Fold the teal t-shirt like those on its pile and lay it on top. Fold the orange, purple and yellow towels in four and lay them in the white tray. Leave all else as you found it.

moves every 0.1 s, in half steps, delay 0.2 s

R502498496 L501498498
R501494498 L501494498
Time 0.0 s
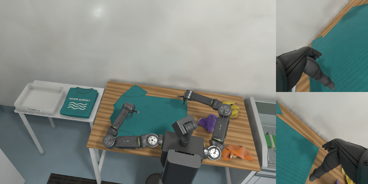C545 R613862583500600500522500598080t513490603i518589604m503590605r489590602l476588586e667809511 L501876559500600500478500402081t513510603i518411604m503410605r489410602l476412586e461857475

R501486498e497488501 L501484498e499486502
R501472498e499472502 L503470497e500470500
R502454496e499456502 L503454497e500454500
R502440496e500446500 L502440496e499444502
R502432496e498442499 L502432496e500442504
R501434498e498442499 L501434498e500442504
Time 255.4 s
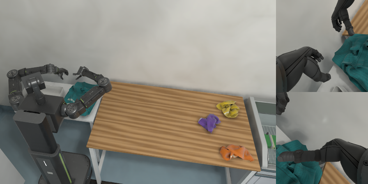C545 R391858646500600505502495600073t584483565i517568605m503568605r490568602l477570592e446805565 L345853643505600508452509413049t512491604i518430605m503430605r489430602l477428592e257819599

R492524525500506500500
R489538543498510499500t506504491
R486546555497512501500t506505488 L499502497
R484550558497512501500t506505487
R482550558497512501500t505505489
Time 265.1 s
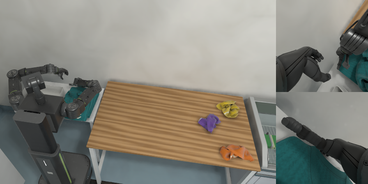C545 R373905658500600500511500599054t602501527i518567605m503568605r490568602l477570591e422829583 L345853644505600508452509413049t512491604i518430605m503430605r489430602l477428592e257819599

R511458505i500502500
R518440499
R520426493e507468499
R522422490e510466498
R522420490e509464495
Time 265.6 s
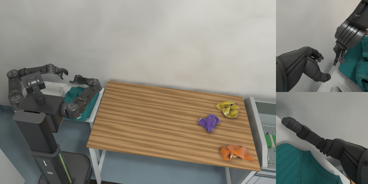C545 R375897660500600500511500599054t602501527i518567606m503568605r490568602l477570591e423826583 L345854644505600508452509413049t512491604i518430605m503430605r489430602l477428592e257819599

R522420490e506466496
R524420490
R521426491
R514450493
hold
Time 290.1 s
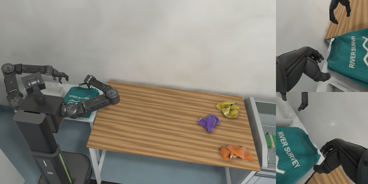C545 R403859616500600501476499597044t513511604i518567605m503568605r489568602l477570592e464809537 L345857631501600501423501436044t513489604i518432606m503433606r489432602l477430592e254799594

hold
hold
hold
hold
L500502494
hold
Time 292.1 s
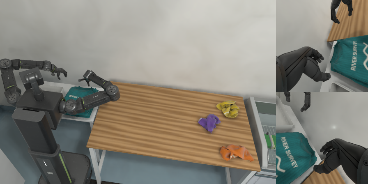C545 R403845615500600501473499596044t513511604i518567605m503568605r489568602l477570592e464798536 L345843630500600501424501435044t513489604i518432606m503433606r489432602l477430592e253787593

R499446497e492442525 L498448495e514454512
R498452495e491442527 L498452495e516456513
R498468495e491456527 L498468495e516470513
hold
hold
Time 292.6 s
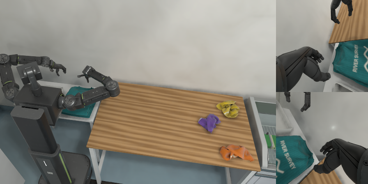C545 R403834615500600501473499596044t513511604i518567605m503568605r489568602l477570592e464787536 L345832630500600501424501435044t513489604i518432606m503433606r490432602l477430592e253776593

hold
hold
hold
B499500500
B494500500
B485499500
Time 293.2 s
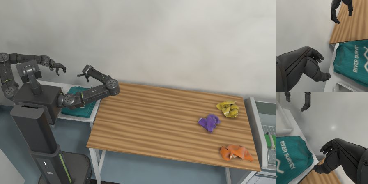C545 R403833615500600501473499596044t513511604i518567605m503568605r489568602l477570592e464784536 L345831630500600501424501435044t513489604i518432606m503433606r490432602l477430592e253774593

B474498500
B464498500
B455498500
B447497499
R503510508 L504512506497500501500 B436496499
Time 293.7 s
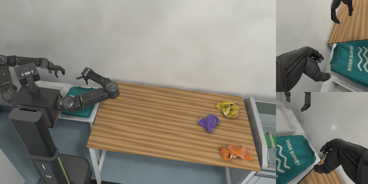C545 R402834606500600500473500596044t513511604i518567605m503568605r489568602l477570592e463784526 L344831620500600500424501435044t513489604i518432606m503433606r490432602l477430592e252773583

B434496500
B435497500
B436497500
B437496500
R498500495500500500500 B439496500
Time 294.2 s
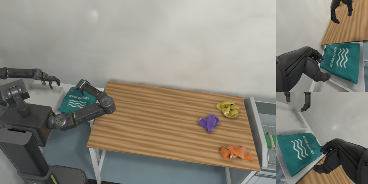C545 R399833571500600501473499596044t513511604i518567605m503568605r489568602l477570592e459784496 L341831586500600500424500435044t513489604i518432606m503433606r490432602l477430592e251775551

B442497499
L501500498 B448497499
B456497500
B465498500
R498504506 B474499500
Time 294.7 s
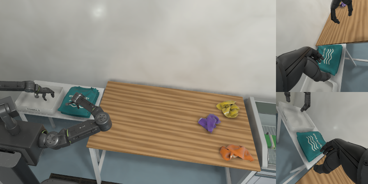C545 R396833538500600501474499596044t513511604i518567605m503568605r489568602l477570592e456784463 L338831553500600500424500435044t513489604i518432606m503433606r490432602l477430592e248775519

B484499500
hold
B500498500
B501495500
B500491500
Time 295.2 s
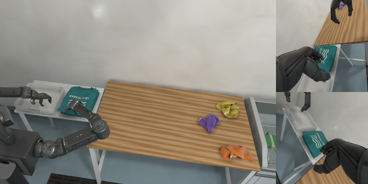C545 R395833526500600500474500596044t513511604i518567605m503568605r489568602l477570592e454784451 L336831541500600500424500435044t513489604i518432606m503433606r489432602l477430592e247775507

B500487499
B499484499
B499481500
B499478500
R500502500 B500474499
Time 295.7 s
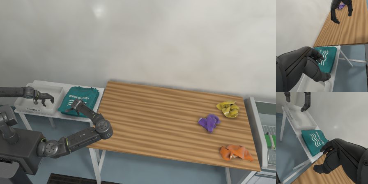C545 R399833526500600500474500596044t513511604i518567605m503568605r489568602l477570592e460784450 L341831541500600500424500435044t513489604i518432606m503433606r489432602l477430592e252775506

B499471499
B499468500
B499466500
B499463499
B499459499
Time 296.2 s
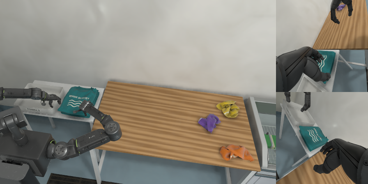C545 R415833523500600500474500597044t513511604i518567605m503568605r489568602l477570592e474784447 L356831538500600500424500436044t513489604i518432606m503433606r489432602l477430592e267775503

B499456499
B499454499
B499452499
B499449499
B499447499
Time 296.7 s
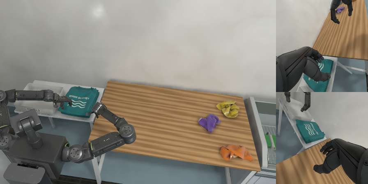C545 R437833519500600500474500597044t513511604i518567605m503568605r489568602l477570592e497784442 L379831534500600500423500436044t513489604i518432606m503433606r490432602l477430592e289775500

B498445499
B498443498
B498441498
B499439499
B499437499
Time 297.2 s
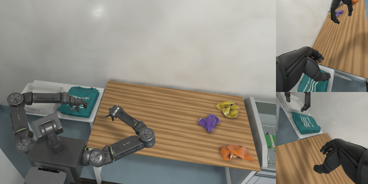C545 R467833513500600500475500597044t513511604i518567605m503568605r489568602l477570592e526784436 L409831528500600500423500436044t513489604i518432606m503433606r489432602l477430592e319775494

B499436499
B498435499
B498434498
B498433498
B498432499
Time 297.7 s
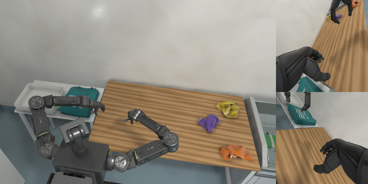C545 R502833506500600500475500597044t513511604i518567605m503568605r489568602l477570592e560784429 L444831522500600500423500436044t513489604i518432606m503433606r489432602l477430592e353775488

B498431499
B498430498
B498430498
B499430499
B499431499
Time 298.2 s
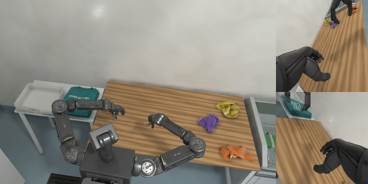C545 R535833499500600500476500597044t513511604i518567605m503568605r489568602l477570592e597784420 L477831515500600500422500437044t513489604i518432606m503433606r489432602l477430592e391775481

B498431498
B498431498
B498431499
B498432499
B498433499
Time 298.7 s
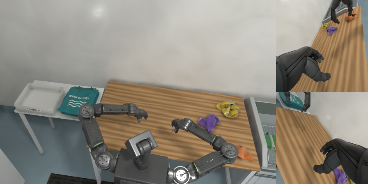C545 R580834489499600501476499597044t513511604i518567605m503568605r489568602l477570592e634782415 L522831505499600500422500437044t513489604i518432606m503433606r490432602l477430592e425776472

B499434498
B499435498
B498436499
B498438499
B499440499
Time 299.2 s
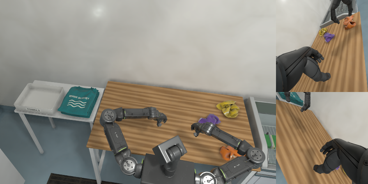C545 R615833481500600500477500597044t513511604i518567605m503568605r489568602l477570592e669782407 L557831498500600500422500438044t513489604i518432606m503433606r490432602l477430592e462776465

B499442499
B498443499
B498444498
B499447498
B499450499
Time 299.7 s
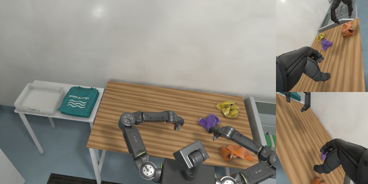C545 R645833474501600500477500597044t513511604i518567605m503568605r489568602l477570592e703784396 L587831491501600500421500438044t513489604i518432606m503433606r489432602l477430592e497775459

B499452500
B499455500
B499458499
B499460499
B499462499
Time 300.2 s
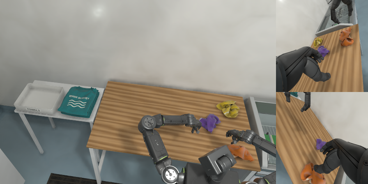C545 R673833468500600500477500597044t513511604i518567605m503568605r489568602l477570592e730784390 L615831485500600500421500438044t513489604i518432606m503433606r489432602l477430592e524775454

B499466499
B499469499
B499472499
B499475500
B500479500
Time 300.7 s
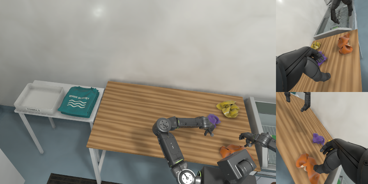C545 R694834463500600500478500598044t513511604i518567605m503568605r489568602l477570592e749784384 L636831481500600500421500439044t513489604i518432606m503433606r489432602l477430592e544775449

B500482500
B499485499
B499488500
B500492500
B500496500
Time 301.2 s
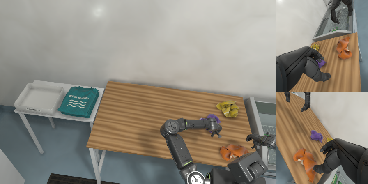C545 R705834461500600500478500598044t513511604i518567605m503568605r489568602l477570592e760784382 L647831478500600500421500439044t513489604i518432606m503433606r490432602l477430592e555775447

hold
hold
hold
hold
hold
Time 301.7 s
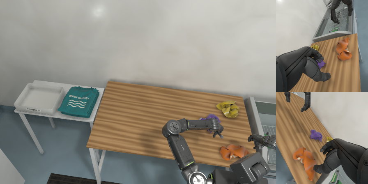C545 R706833460500600500478500598044t513511604i518567605m503568605r489568602l477570592e762784381 L649831477500600500421500439044t513489604i518432606m503433606r489432602l477430592e558775446

R520510504500492500500 L507508505500506500500
R537522509500484500500 L510518513500510500500
R553532513500476500500 L516526520500514500500
R559534514500474500500 L518528520500516500500
R564534514502474501500 L519528521500516500500
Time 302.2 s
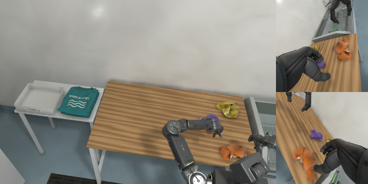C545 R709835461500600500475500597044t513511604i518567605m503568605r489568602l477570592e763785380 L650832478500600500419500441044t513489604i518432606m503433606r490432602l477430592e558776447

R562534513503474499500 L518528520500516500500
R561534515503474499500 L518528520501516498500
R561534515501474498500 L518528520501516498500
R561534515500474500500 L517528522501516498500
R557532515500474500500 L516528520502514501500
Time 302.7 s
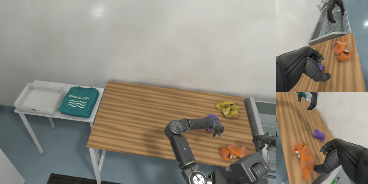C545 R721842464500600500457500590044t513511604i518567605m503568605r489568602l477570592e765789376 L654838483500600499413499450044t513489604i518432606m503433606r490432602l477430592e563780450

R539522510 L510520513502510501500
R520512504501490498500 L504510506
hold
hold
hold
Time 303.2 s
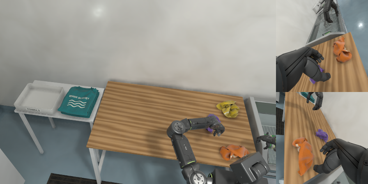C545 R732848467499600500444500583044t513511604i518567605m503568605r489568602l477570592e765792377 L657843487500600500409500458044t513489604i518432606m503433606r490432602l477430592e566785452

hold
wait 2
R498496499 L497496501
R497496501
hold
R498498499
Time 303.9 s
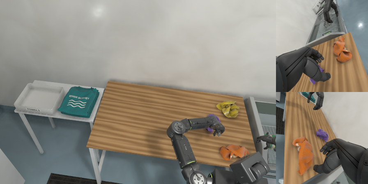C545 R732848467500600500444500583044t513511604i518567605m503568605r489568602l477570592e765793377 L657843487500600500409500458044t513489604i518432606m503433606r489432602l477430592e567785452

hold
hold
R499502497 L499502497
R498512499e498508506 L499514497e504512502
R498528499e498522506 L499530497e504528502
R496546498e498538506 L498548499e504544502
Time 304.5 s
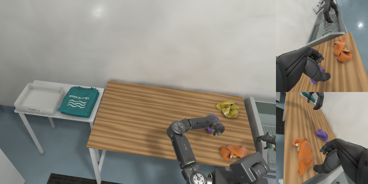C545 R732848467500600500444500583044t513511604i518567605m503568605r489568602l477570592e765793377 L657843487500600500409500458044t513489604i518432606m503433606r489432602l477430592e567785452

R496556498e498550506 L496556498e502554501
R497562497e498558504 L496562498e502560501
R499560497e498560504 L497560497e502562501
R499558497e498560504 L497560497e502562501
R498556499e498560504 L499556497e502562501
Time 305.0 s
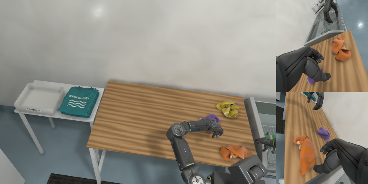C545 R732858467500600500444500583044t513511604i518567605m503568605r489568602l477570592e764800378 L657852487500600500409500458044t513489604i518432606m503433606r490432602l477430592e567793452

R498556499e498560504 L498556499e502562501
R498558499e498562504 L498558499e502562501
R497554497e498560504 L496556498e502560501
R497542497e499554502 L497544497e500554500
R497524497 L499526497
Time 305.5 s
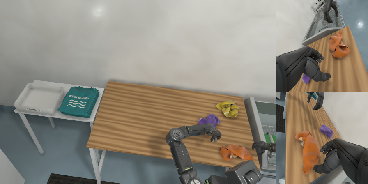C545 R732870467500600500444500583044t513511604i518567605m503568605r489568602l477570592e764812378 L657865487500600500409500458044t513489604i518432606m503433606r490432602l477430592e567805452

hold
hold
hold
hold
R498500499 L513510501502508490500t500499500m500501499r500502500l500502500
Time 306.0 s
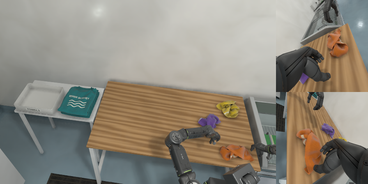C545 R732875467500600500444500583044t513511604i518567605m503568605r489568602l477570592e765819378 L657870487500600500409500458044t513489604i518432606m503433606r490432602l477430592e567812452

L529520503502516479500t500493500i500503500m500502500
L540528504504522474500t500498501i500502500
L546530504504526469500t500495500i500503500m500502500r500501500
L548532505505526467500t500502500i500501500m500500499
L547532507505526467500t500501500m500500499
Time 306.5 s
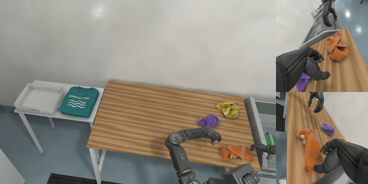C545 R732875467500600500444500583044t513511604i518567605m503568605r489568602l477570592e764819378 L662874488510600501406510466039t513486605i518434606m503435606r490433602l477432592e567816453

L547532507507524468500m500499500
L547532507507524468500
L547534507507524468500
L547534507505524467500
L547534507505524467500
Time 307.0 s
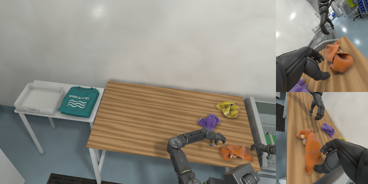C545 R732875467500600500444500583044t513511604i518567605m503568605r489568602l477570592e764819378 L673880490531595501406531485039t513487605i518435606m503434605r490434602l477432592e571833454

L547534507507526468500
L547534507507526468500
L543532505506524470500
L532524502505516478500
hold
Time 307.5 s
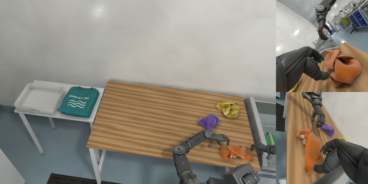C545 R732876467500600500444500583044t513511604i518567605m503568605r489568602l477570592e765819378 L684887491551586496414551502040t513487605i518435606m503434605r490434602l477432592e583853450

hold
L499500497501500498500
hold
hold
L506508496
L513520495
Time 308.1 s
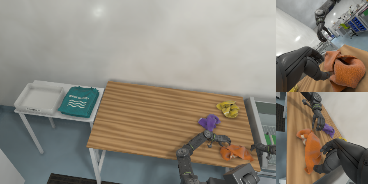C545 R732875467500600500444500583044t513511604i518567605m503568605r489568602l477570592e764819378 L687889492557582494418557508040t513487605i518435606m503434605r490434602l477432592e590858448

L520528493
L522532494
L525532493
L523532492
L516522494
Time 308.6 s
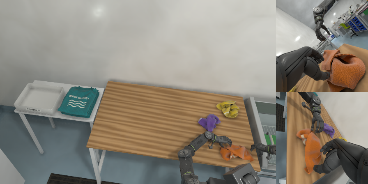C545 R732876467500600500444500583044t513511604i518567605m503568605r489568602l477570592e764819378 L690893491557582494418557507040t513487605i518435606m503434605r490434602l477432592e594859447

hold
hold
hold
hold
Lt500495500i500506500m500505500r500505500l500506500
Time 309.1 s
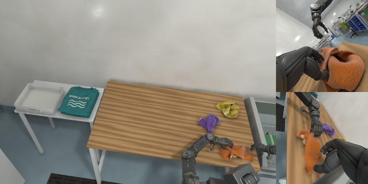C545 R732876467500600500444500583044t513511604i518567605m503568605r489568602l477570592e764819378 L694897491557582494418557507040t513487605i518435606m503434605r490434602l477432592e599861445

hold
Lt500495500i500506500m500505500r500505500l500506500
Lt500495500i500507500m500505500r500506500l500506500
Lt500495500i500507500m500505500r500506500l500505500
Lt500495500i500507500m500505500r500506500l500505500
Lt500495500i500507500m500505500r500506500l501505500
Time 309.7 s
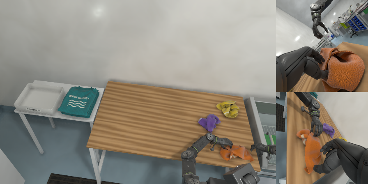C545 R732876467500600500444500583044t513511604i518567605m503568605r489568602l477570592e764819378 L694897491557582495418557507028t513481605i518441606m503440605r490440602l476439592e599861445

Lt500495499i500507499m500505500r500506500l501505500
Lt500495499i500507499m500505500r500506500l500505500
Lt500495500i500507500m500505500r500506500l500505500
Lm500505500r500506500l500505500
Lt500497500i500507499m500505500r500506500l500505500
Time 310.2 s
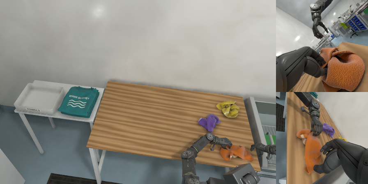C545 R732876467500600500444500583044t513511604i518567605m503568605r489568602l477570592e764819378 L694897491557582495418557507012t513474604i518452605m503448605r490449603l477447592e599861445

Lt500495500i500508498m500505500r500506500l500505500
Lt500494500m500505500r500506499l500505500
Lm500505500r500506499l500505500
Lt500492499m500506499l500505500
Lt500497499m500507500
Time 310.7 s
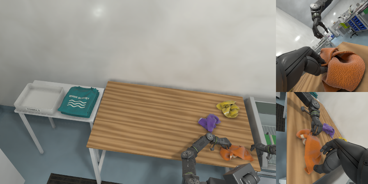C545 R732876467500600500444500583044t513511604i518567605m503568605r489568602l477570592e764819378 L694897491557582495418557507003t513471605i518458606m503454606r489458603l477455592e599861445

Lt500489496i499505498m500503498
Lt502476491i498512495m501506496
Lt504465483i497517492m501508494
Lt504463480i497519490m501510494
hold
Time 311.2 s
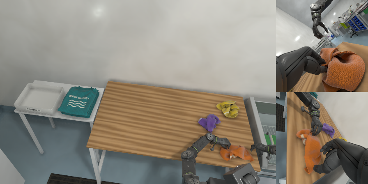C545 R732876467500600500444500583044t513511604i518567605m503568605r489568602l477570592e764819378 L694897491557582495418557507000t513470605i519458606m503457606r489462602l476460592e599861445

hold
Lt504465481i497521490
hold
hold
hold
L494486500500498500500
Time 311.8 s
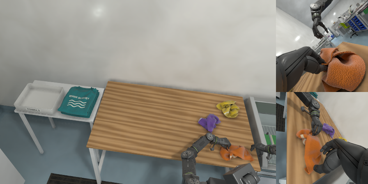C545 R732876467500600500444500583044t513511604i518567605m503568605r489568602l477570592e764819378 L694897491557582495418557507000t513467605i518457606m504457606r489462602l476460592e599861445

L489476500501496503500e478488512
L484466502e470482516
L484464502500496504500
L484462502500494504500
L481462503500492504500
